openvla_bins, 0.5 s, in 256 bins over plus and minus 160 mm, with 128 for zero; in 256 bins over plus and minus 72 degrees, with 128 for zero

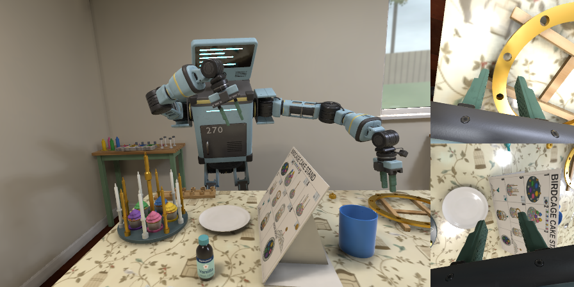R 74 -91 876, 41 90 16, 91 -39 -14, 46. L 738 185 971, 15 98 11, -6 12 -99, 40. Base. Camera 470, -6 -98 -19

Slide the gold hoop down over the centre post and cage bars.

128 128 128 128 128 128 107 128 149 131 128 128 128 92 128 128 128
